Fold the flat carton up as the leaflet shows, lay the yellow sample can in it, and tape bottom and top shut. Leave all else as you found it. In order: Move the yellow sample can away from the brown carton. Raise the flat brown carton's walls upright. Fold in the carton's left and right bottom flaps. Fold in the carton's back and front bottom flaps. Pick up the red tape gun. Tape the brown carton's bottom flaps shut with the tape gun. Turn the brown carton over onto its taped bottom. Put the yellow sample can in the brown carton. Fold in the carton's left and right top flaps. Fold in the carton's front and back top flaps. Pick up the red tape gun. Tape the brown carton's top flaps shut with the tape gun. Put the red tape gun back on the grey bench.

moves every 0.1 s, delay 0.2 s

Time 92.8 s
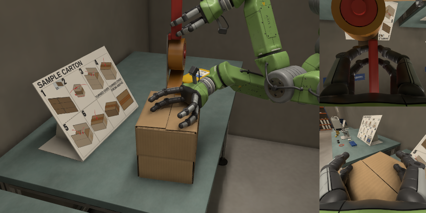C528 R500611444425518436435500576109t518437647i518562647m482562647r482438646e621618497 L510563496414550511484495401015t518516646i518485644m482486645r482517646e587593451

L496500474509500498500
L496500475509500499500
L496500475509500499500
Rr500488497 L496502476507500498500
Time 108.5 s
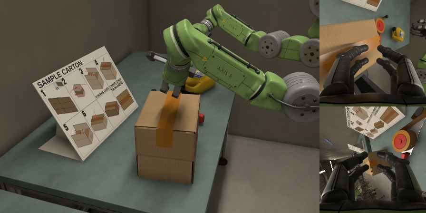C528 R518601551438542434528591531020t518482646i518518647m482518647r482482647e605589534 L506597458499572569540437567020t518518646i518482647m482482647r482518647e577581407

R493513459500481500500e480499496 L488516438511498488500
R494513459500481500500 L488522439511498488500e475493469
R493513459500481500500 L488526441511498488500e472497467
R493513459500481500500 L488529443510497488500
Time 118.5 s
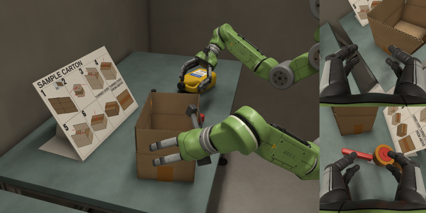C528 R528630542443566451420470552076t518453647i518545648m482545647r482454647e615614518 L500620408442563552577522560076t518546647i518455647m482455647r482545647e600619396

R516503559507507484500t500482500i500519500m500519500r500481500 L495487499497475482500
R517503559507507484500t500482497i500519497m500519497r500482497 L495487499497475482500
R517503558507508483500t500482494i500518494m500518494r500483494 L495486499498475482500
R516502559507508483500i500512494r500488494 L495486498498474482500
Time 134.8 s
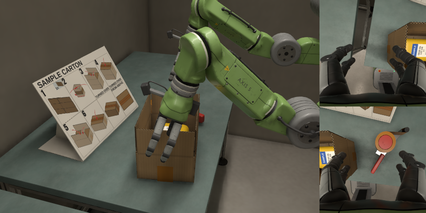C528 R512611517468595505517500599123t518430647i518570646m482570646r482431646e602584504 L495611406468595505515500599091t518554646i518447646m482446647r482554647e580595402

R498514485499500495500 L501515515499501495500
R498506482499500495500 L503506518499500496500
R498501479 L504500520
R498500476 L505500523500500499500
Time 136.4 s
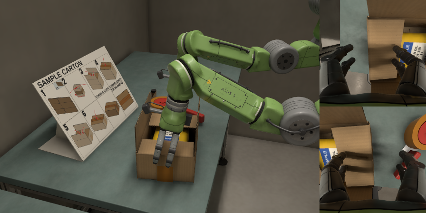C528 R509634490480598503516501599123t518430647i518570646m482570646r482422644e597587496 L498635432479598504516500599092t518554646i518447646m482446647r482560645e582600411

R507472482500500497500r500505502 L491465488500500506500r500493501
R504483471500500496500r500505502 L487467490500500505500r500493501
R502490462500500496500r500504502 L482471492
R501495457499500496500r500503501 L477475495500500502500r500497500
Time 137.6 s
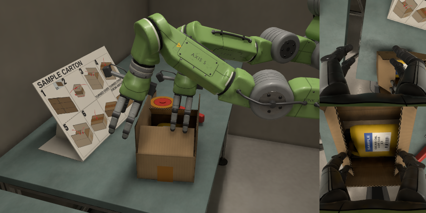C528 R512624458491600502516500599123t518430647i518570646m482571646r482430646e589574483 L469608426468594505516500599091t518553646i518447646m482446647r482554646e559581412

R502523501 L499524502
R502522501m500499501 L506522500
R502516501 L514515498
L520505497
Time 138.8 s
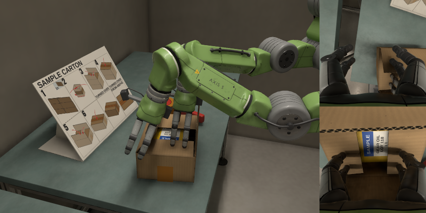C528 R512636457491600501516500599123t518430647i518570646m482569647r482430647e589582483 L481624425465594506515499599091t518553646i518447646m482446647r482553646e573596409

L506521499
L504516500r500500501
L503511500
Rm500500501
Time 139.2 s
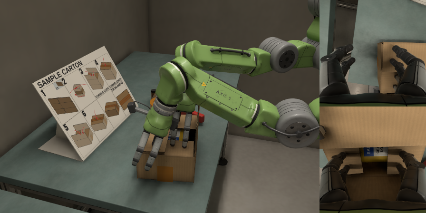C528 R512636457491600501516500599123t518430647i518570646m482570646r482430647e589582483 L485633425466594507515499599091t518553646i518447646m482446647r482554646e578600409

Lr500500502
hold
R502501502t500503500i500497500m500496500r500503500 L502506501497501501500
R502486502500500502500t500509500i500491500m500491500r500508500 L500493501498501507500
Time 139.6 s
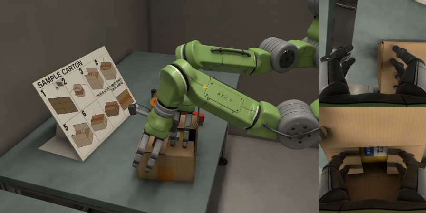C528 R512636457491600501516500599123t518430647i518570646m482570647r482430647e589582483 L485633424466594508515497599091t518553646i518447646m482446647r482554646e578600408

R501468503501500503500t500512500i500488500m500488500r500512500e503493501 L494479502499502513500e508504501
R501456503501500504500t500510500i500488500m500488500r500512500 L479470505500508511500r500499501
R502455503501500504500t500506500i500489500m500488500r500511500 L467474510500515505500
R504457501500498505500t500504500i500495500m500495500r500505500 L464485520499517502500r500499500
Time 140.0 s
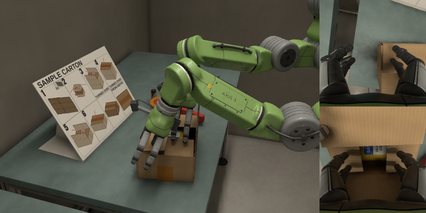C528 R512630458489599502517500599107t518438647i518562647m482562647r482437647e590580483 L483629425458590509517498599091t518553646i518447646m482446647r482555647e581602408

R508462500500496506500t500504500i500495500m500495500r500505500 L470497529499517501500r500500499
R521472497500492509500t500502500i500499500m500499500r500501500e507494501 L475502534500517501500e471492510
R534482494500487513500t500504501i500484500m500484500r500515500e537525508 L478503536500517501500
R543489491499483516500t500499500i500499500m500499500r500502500 L487507536500516501500
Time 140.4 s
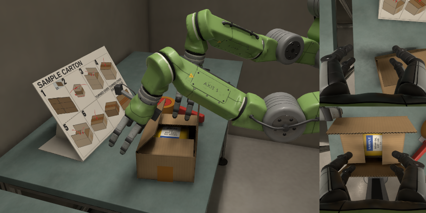C528 R513612458481598502514501599091t518446647i518553647m482553647r482446647e594575484 L470623432458589518538500592091t518553646i518447646m482446647r482553648e568595410

R545493491499482516500t500502500i500497500m500497500r500503500 L496512535501515501500
R542497491500483515500t500502499i500506500m500506500r500495500 L500516536501515501500
R539502491500484513500i500504500 L500517536500514501500
R529515494499488509500 L503524528500510501500
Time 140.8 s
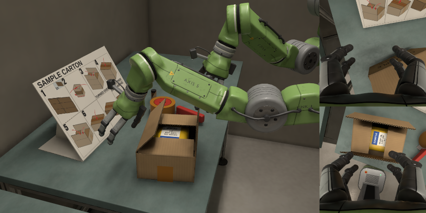C528 R528606454461592494491502600083t518447647i518547647m482547647r482452647e612587489 L464626447463589527559500581091t518553646i518447646m482446647r482554647e560592414

R517528497500493505500 L508532514
R506535499500497502500 L508525505501501500500
R500535499 L504510500
R493525501 L502502499
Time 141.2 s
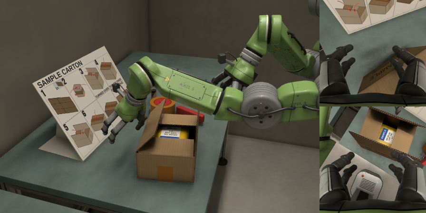C528 R540611451449585486474500597084t518450646i518550647m482550647r482450647e628597496 L465637459467589532570500572091t518553646i518446646m482446647r482554647e560594418

R487512502
R479505503
R473505504 Lr500502499
R468508504501499499500
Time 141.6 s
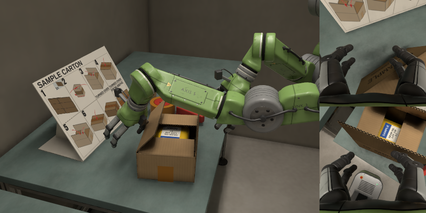C528 R537622452449585486473500596084t518450646i518550647m482550647r482450647e629601497 L466639459467588533569499572091t518553646i518446646m482446647r482553647e560595418

R465511502501499496500i500505500
R465512500501499494500i500508500 Lr500505499
R467513498501499495500i500509500 L502502499r500506499
R473517498501499496500i500509501 Lr500506499
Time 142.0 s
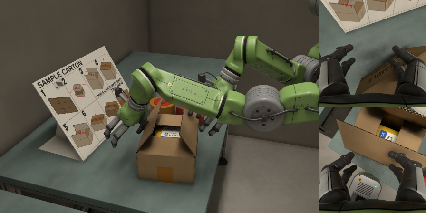C528 R525625453452587487474500596079t518450646i518545646m482550647r482450647e619600493 L466639459466588533569500572091t518553646i518447646m482446647r482550647e560595418

R479522498501500496500i500504500
R488519499i500499500m500502500 Lr500506499
R496510500499499499500i500497500
Rm500502500 Lr500506499
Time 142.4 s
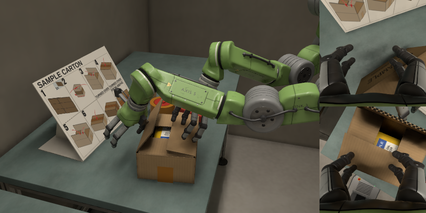C528 R513632452458590489474499597088t518450646i518554647m482549646r482450647e607598488 L466639459466588533569499572091t518553646i518447646m482446647r482552647e560595418

Rm500502501 Lr500507499
R501505501i500499500 L502500499
R505489500500500502500r500501501 L499487497
R509467500499500505500r500502500 L495469495r500507499
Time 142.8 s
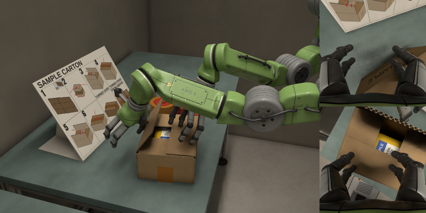C528 R512632452459591488473500596085t518450646i518551647m482550646r482449646e606598488 L466639459466588533569499572091t518553646i518447646m482446647r482552647e560595418

R509453504498499506500m500503501r500501500 L492455494r500502500
R507453510497498506500t500498500i500501500m500504501r500498500 L493453494r500497500
R501463522497497507500t500492500i500507500m500510500r500492500 L495457498r500496501
R495474534497497507500t500488500i500511500m500511500r500488500 L499461504t500499500i500502500m500502500
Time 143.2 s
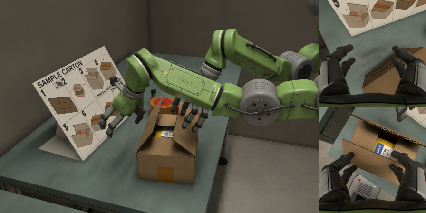C528 R514619453454588487473500596085t518450646i518551647m482552647r482450647e608595489 L463626457466588533570500572091t518553646i518446646m482446647r482558646e558590417

R489484545496496507500i500510500m500508499 L509469514t500493500i500508500m500507500r500493500
R486490552496495508500 L519476524500499500500t500489500i500513500m500512500r500488500
R487493556496495509500 L529482534i500513500m500512500r500488500
R489494556496495509500e500509517 L534485539500499501500t500493500i500512500m500512500r500487500e509499510
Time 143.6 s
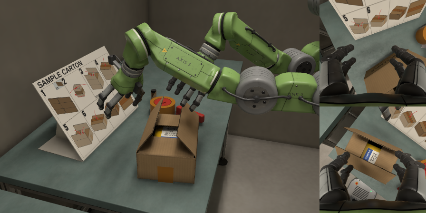C528 R511609468446582479467502594106t518438646i518561647m482562647r482439647e611595494 L464611460466588533570500572083t518550646i518450646m482450647r482552646e555582419

R494495555496495509500e500509516 L536489541i500512500m500512500r500488500
R498495556496495509500 L536493542500499500500t500496500i500511500m500512500r500488500
R504495556496495509500 L535498541501498500500t500493500i500505500m500505500r500495500
R509496556496495509500 L534503539t500489500i500504500m500505500r500495500
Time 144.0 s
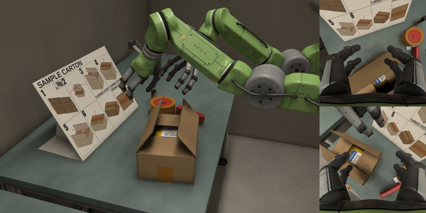C528 R506607492438573470459503591108t518438646i518562647m482563646r482438647e612598501 L478606476464588532568501573060t518541646i518465646m482464647r482537646e563583425

R516498557495494509500 L534509537t500498500i500504499m500504499r500496499
R521498557495494509500 L533514536500499500500t500490498i500519495m500520495r500481495
R524498557495494510500 L531520536t500497500i500501500m500501500r500498500
R526499556496494510500 L530526534501499500500t500490498i500510498m500511498r500489498
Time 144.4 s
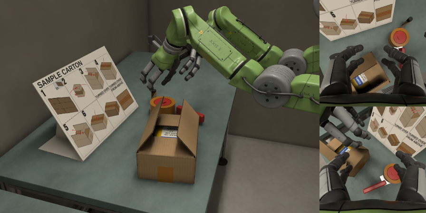C528 R511605516432562459451504587108t518438646i518562647m482563646r482438647e615599508 L492608493464587532567500574046t518533646i518471646m482471646r482530646e571586432

R528499557496494509500 L530531533t500501501i500491502m500491502r500507502
R528499557495494509500 L530534532i500493502r500505502
R528499557495494509500 L529534532501499501500i500492502
R528499555495494509500 L529535532m500496501r500504501
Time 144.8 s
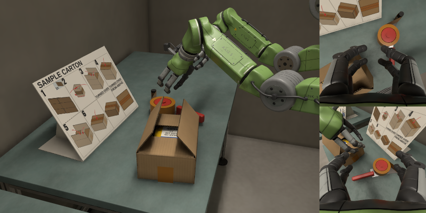C528 R522604541428548450443502582108t518438646i518562647m482563646r482438647e616599516 L505620508463587532566500575034t518527646i518477645m482477645r482523645e579591437

R519498537497496506500 L529534532
R508499514 L528532532501499501500
L520522520
L509509506
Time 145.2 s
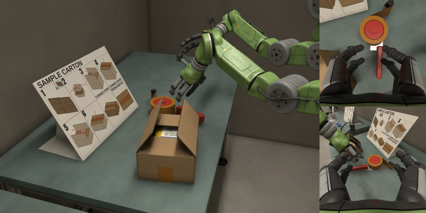C528 R532603560427537442438500578108t518438646i518562647m482563646r482438647e615596530 L517635522462587532565500576042t518529646i518471647m482471647r482529647e586596441

L502500499
hold
hold
hold
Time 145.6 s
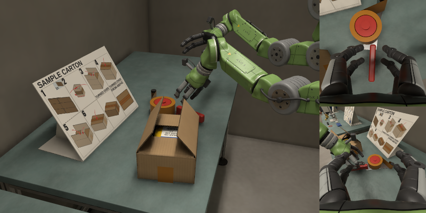C528 R532603559427537442438500578108t518438646i518562647m482563646r482438647e615595530 L521639526461586532564500577042t518529646i518471647m482471647r482529647e588598443

hold
R501499498 L501498498
hold
Le498504503
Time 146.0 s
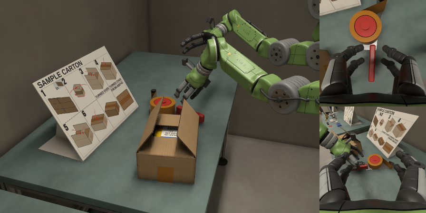C528 R532604560428537442438500578108t518438646i518562647m482563646r482438647e615595530 L521639526461586532564500577042t518529646i518471647m482471647r482529647e588598443

hold
hold
Re500495500 L501508500500500500500e500495500
L501518500e500498499
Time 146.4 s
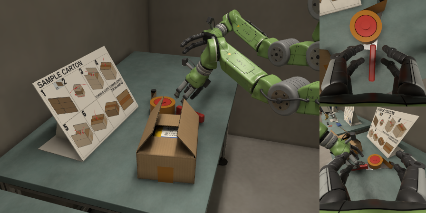C528 R532604559428537442438500578108t518438646i518562647m482563646r482438647e615596530 L521639526461586532564500577042t518529646i518471647m482471647r482529647e588599443

L502522500e501503499
Re499501501 L502523499e501508500
L501519500
L501519499
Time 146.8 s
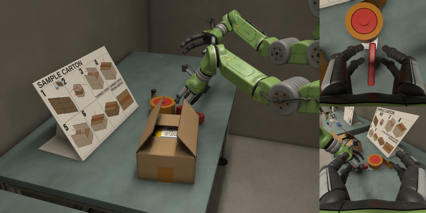C528 R532604559428537442438500578108t518438646i518562647m482563646r482438647e615595530 L521646526462587532564500577042t518529646i518471647m482471647r482529647e588599442

L501517499
L501516499
L501509499
hold
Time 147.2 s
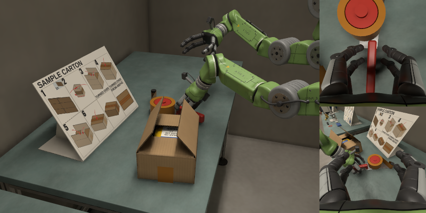C528 R532604559428537442438500578108t518438646i518562647m482563646r482438647e615594530 L521654526462587532564500577042t518529646i518471647m482471647r482529647e589601442

hold
Lt500498500i500503500m500503500r500497500
Lt500492500i500508500m500509500r500491500
Lt500489500i500512500m500512500r500488500
Lt500489500i500512500m500512500r500488500
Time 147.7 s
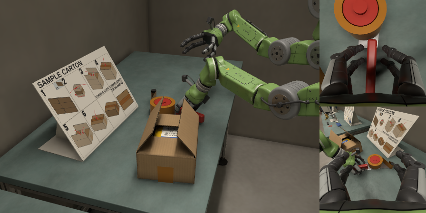C528 R532604559428537442438500578108t518438646i518562647m482563646r482438647e615594530 L521656526462587532564500577040t518528646i518472647m482472647r482528647e589602442

Lt500495500i500505500m500504500r500495500
Lt500494498i500510496m500511496r500489496
Lt500484492i500526487m500526487r500474487
Lt500473485i500539475m500540475r500461475
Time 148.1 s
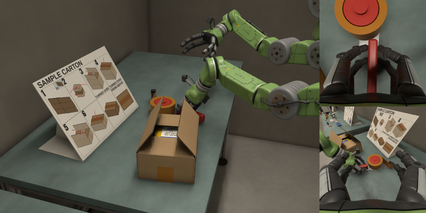C528 R532604559428537442438500578108t518438646i518562647m482563646r482438647e615594530 L521656526462587532564500577020t518518647i518482647m482482647r482518647e589602442

Lt500473484i500539474m500540474r500460474
Lt500474485i500538475m500539475r500461475
R501499498 Li500538476
Lr500462476
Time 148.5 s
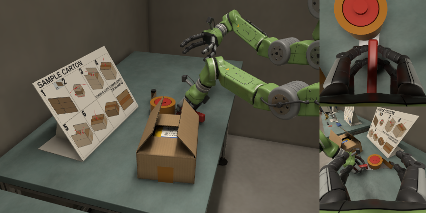C528 R532604559428537442438500578108t518438646i518562647m482563646r482438647e615594530 L521656526462587532564500577015t518515645i518484645m482484645r482515645e589602442

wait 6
L501477499
L501457498
L499445498499502502500
L498446495497503504500
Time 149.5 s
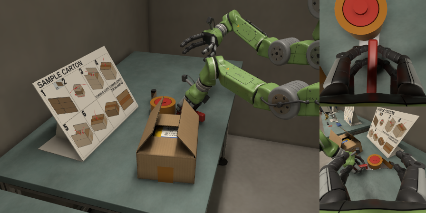C528 R532604559428537442438500578108t518438646i518562647m482563646r482438647e615595530 L521654526462587532564500577015t518515645i518484645m482484645r482515645e589601442

L497444492495507507500
L495445488492510510500
L493446485489513513500
L492447484488514514500
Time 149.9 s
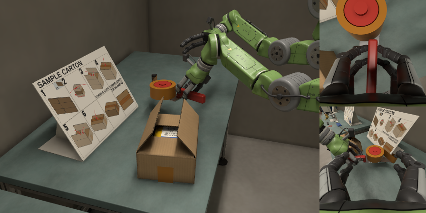C528 R532604559428537442438500578108t518438646i518562647m482563646r482438647e615594530 L520632524460587530568506573015t518515645i518484645m482484645r482515645e588595443

L492447483488515515500
L492446482487515516500
L491447480487516516500
L490449479487516516500
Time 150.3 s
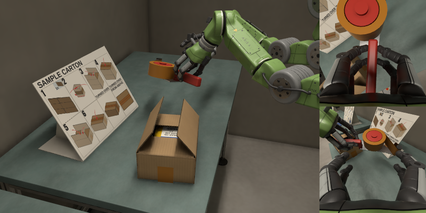C528 R532604559428537442438500578108t518438646i518562647m482563646r482438647e615594530 L516611518450583525578530555015t518515645i518484645m482484645r482515645e588589443

L489453476487516516500
R499499495 L487456473486516516500
R493500478500498500500 L485460469486517516500i500539475r500463478
R485502458500497500500 L484463466486517517500
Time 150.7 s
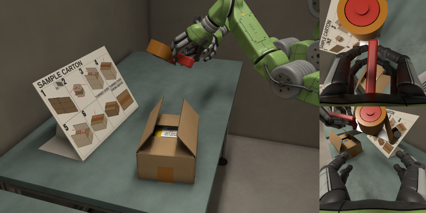C528 R532604559428537442438500578108t518438646i518562647m482563646r482438647e615594530 L512591509438575522578556527015t518516645i518484645m482484645r482515645e588586443

R481503447500496500500 L482466462486518518500
R481502446500496500500 L480469459485518518500
R482503447500496501500 L479472458485518518500
R481503448500496501500 L479473457485518518500
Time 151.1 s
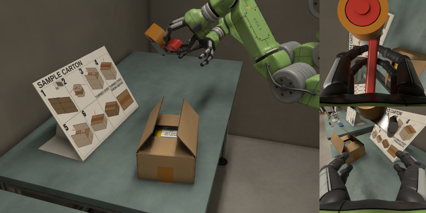C528 R526605545430538439435500576108t518438646i518562647m482563646r482438647e616597522 L504575496428564525565576493015t518516645i518485645m482484645r482515645e586587437

R481503448500496500500 L479473456484519518500
R481503448500497500500 L478474456484519518500
R482503447500497501500 L477474455485519518500
R483503447500497501500 L478475456485519517500
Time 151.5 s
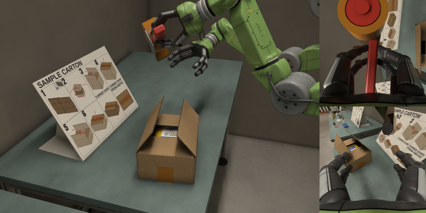C528 R517606523433538436430500572108t518438646i518562647m482563646r482438647e616600514 L494564478421552532538583460015t518516645i518485645m482484645r482515645e583590428

R485502448 L481476459486517516500
R487502450499499500500 L484479465488514514500
R489502451 L489485476492510510500
R490502451499501501500 L494490485496506507500
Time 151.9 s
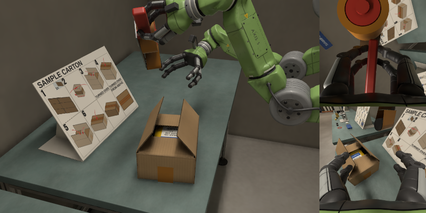C528 R509608501436538433428500569108t518438646i518562647m482563646r482438647e616602508 L484553461420541544503576435015t518516645i518485645m482484645r482515645e577590417

R492502452 L498494493
R494501453499502501500 L501497498500501501500
R495502453499504501500 L502498500501500500500
R496502453499504501500 L502499501
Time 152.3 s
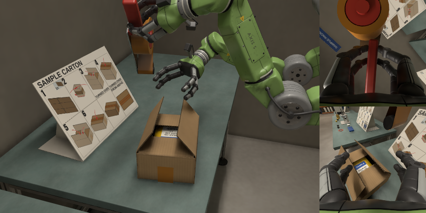C528 R504609480435537433428500569108t518438646i518562647m482563646r482438647e618604503 L480549454420536549488569429015t518516645i518485645m482484645r482515645e573589413

R497501453499504501500 L504500505500500500500
R497502454499504501500 L507502510498500500500
R497504458499504502500 L512505521494500501500
R497507464498503502500 L517508531490500502500
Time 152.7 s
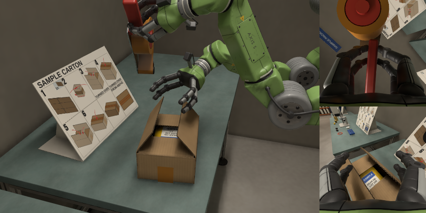C528 R502610460432536436432500573108t518438646i518562647m482563646r482438647e620605500 L480549454420536549488569429015t518516645i518485645m482484645r482515645e574589413

R499511475497502503500 L522511540486500503500
R500516485497501504500 L524512545484500503500
R501521494496501504500 L525513547484500502500
R502523499496500505500 L526512546484500502500
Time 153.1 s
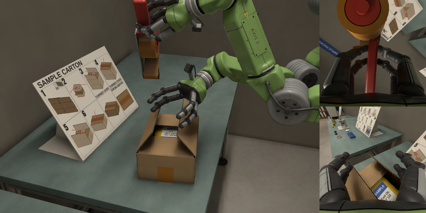C528 R500613445428532438435500576108t518438646i518562647m482563646r482438647e620606497 L486553466419541543486557419015t518516645i518485645m482484645r482515645e577591420

R502525501496500505500m500499500 L525513545484500503500
R502526501496500504500 L524514545484501503500
R501526501 L523515543485501502500
R501526500499500501500 L522516540486500502500
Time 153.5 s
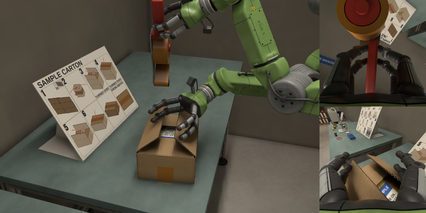C528 R500622444426524437435500576108t518438646i518562647m482563646r482437647e622611497 L497560485417547531485534407015t518516644i518485645m482484645r482515645e583591433

R501526500 L520518534487500502500
R502526500 L518521528488501502500
R502520500 L515524522490501502500
R502515499 L511527516492500502500
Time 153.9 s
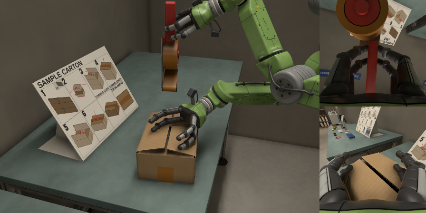C528 R500630444425520437436500577108t518438646i518562647m482562646r482438647e623614497 L506567502416550520484513402015t518516644i518485645m482484645r482515645e589590443

Rm500502501 L507530510494500501500
L505533504495500501500
Rr500498499 L504535500496500501500
Rm500503500 L503536497496500500500
